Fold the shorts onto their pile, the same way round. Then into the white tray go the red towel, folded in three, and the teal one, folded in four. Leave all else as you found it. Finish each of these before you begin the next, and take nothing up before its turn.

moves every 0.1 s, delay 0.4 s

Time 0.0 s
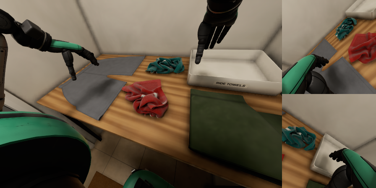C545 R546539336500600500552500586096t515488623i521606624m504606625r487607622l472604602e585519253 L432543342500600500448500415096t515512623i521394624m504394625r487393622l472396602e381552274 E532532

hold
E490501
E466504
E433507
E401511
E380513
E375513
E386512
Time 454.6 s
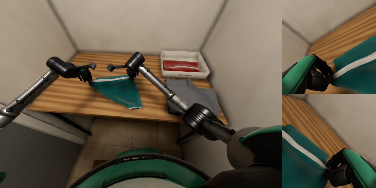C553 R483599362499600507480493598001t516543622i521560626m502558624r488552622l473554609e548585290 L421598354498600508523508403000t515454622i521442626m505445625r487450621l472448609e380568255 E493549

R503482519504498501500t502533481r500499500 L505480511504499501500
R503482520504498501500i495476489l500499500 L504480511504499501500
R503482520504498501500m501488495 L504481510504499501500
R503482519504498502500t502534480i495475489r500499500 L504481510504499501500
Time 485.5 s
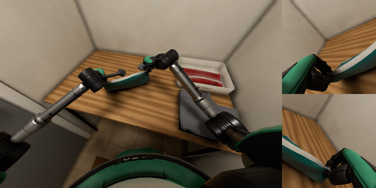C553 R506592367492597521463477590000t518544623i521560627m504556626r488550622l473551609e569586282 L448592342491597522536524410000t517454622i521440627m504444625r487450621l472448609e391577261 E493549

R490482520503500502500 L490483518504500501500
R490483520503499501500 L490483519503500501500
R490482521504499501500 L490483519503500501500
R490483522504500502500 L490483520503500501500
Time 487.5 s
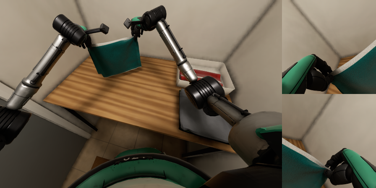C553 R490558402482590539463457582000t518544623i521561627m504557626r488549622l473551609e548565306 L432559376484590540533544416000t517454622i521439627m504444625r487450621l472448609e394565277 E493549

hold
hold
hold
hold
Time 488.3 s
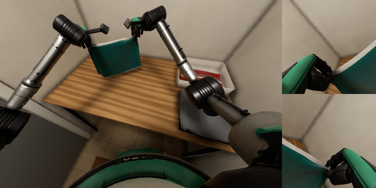C553 R490558402482590539463457582000t518544623i521561627m504557626r488549622l473551609e548565306 L432559376484590541533544416000t517454622i521439627m504444625r487450621l472448609e394565277 E493549

R498505504501500500500 L498506503e504497506
R497509504 L498510504
R497515505502500501500 L498514504501501501500
R497518505502499502500 L498517504502501501500
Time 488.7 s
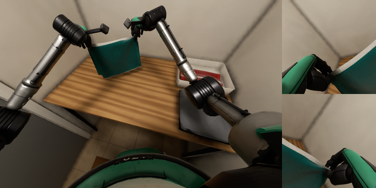C553 R490558402482590539463457582000t518544623i521561627m504557626r488549622l473551609e548565306 L432559376484590541533544416000t517454622i521439627m504444625r487450621l472448609e394565277 E493549

R497521504 L497520504502500501500
R498521503502500501500 L498521503
R499521500 L499521500501500500500
R501519497 L501519496
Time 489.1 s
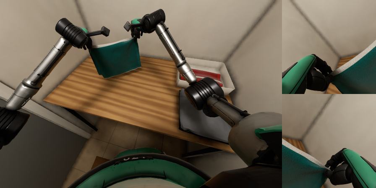C553 R489561403482589541463455581000t518544623i521561627m504557626r488549622l473551609e548567305 L432562376483590541532544416000t517454622i521439627m504444625r487450621l472448609e393565276 E493549

R503518492 L504517490
R506517487 L506516486
R507516484 L507516484
R507515484 L507516484
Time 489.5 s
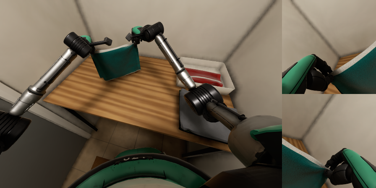C553 R489569403481588543463453580000t518545623i521561627m504557626r488549622l473551609e549571302 L432569377483588543532547418000t517454622i521439627m504444625r487450621l472448609e393568273 E493549

R506515485499500500500 L507515484499500500500
R506514485 L506515484e504505498
R506514485499500500500 L506514485e504504499
R507514486 L506514485499500500500
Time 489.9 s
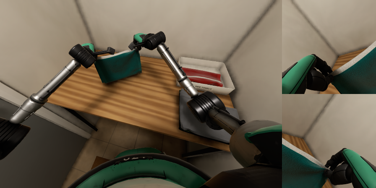C553 R492576397480588543463452580000t518545623i521561627m504557626r488549622l473551609e553578297 L435576371483588544532547418000t517454622i521439627m504444625r487450621l472448609e392571269 E493549

R506515486498500499500 L506515485498500500500
R506516487 L506516487498500499500
R505517488498500499500 L505517488498500499500
R505518489 L505518488498500499500
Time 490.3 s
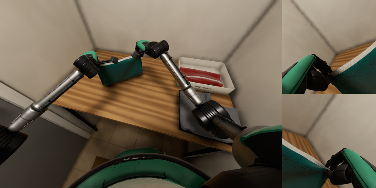C553 R495581390481588543463453580000t518545623i521561627m504557626r488549622l473551609e558583290 L438581363483589543532546418000t517454622i521439627m504444625r487450621l472448609e390573265 E493549

R505518489498500499500 L505519488498500499500
R505519489497500499500e524504482 L505519488498500499500
R504518489496500499500 L504519489497500499500
R504519489496500499500 L504519489496500499500
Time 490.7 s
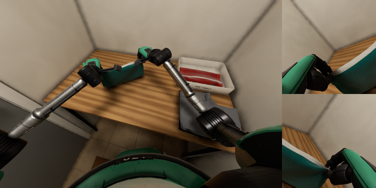C553 R498587383482589541463455581000t518544623i521561627m504557626r488549622l473551609e562587285 L441587357484590541532544417000t517454622i521439627m504444625r487450621l472448609e390576262 E493549

R504519490496500498500 L504519489495500499500
R505519490495500498500 L504519489495500498500
R504518490494500498500 L504519490495500497500
R504518490494500498500 L504519490494500498500e508506503
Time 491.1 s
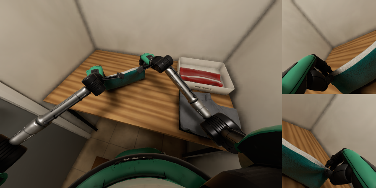C553 R501594377483591538462458583000t518544623i521561627m504557626r488549622l473551609e566589280 L444594351485591539533541415000t517454622i521439627m504444625r487450621l472448609e390578258 E493549

R504519489495500497500 L504519489494500498500
R505519489495500497500 L504518489495500498500
R505519490494500497500 L505519489494501498500
R504518490494500498500 L505519489494500498500
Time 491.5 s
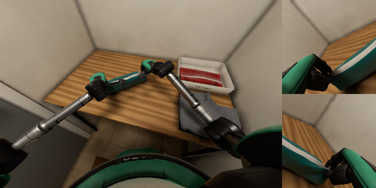C553 R503601372485594532461465585000t518544623i521561627m504557626r488549622l473551609e569590277 L446602346487594532534535413000t517454622i521439627m504444625r487450621l472448609e391580256 E493549

R504518489495500498500 L504519489495500498500
R505518489495500498500 L504518489495500497500
R505518488495500498500 L505518488495500498500
R504517488495500498500 L505517488496500498500
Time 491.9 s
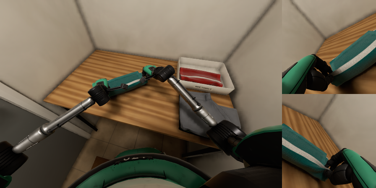C553 R506609366489596525460473587000t518544623i521561627m504556626r488549622l473551609e571591274 L449609340490596524535526410000t517454622i521439627m504444625r487450621l472448609e391581254 E493549

R504516489496500498500 L504516489496500498500i499528488
R504514491497500498500 L503514490
R503511494 L503511493498500499500
R501508496498500499500 L502508495m501511495
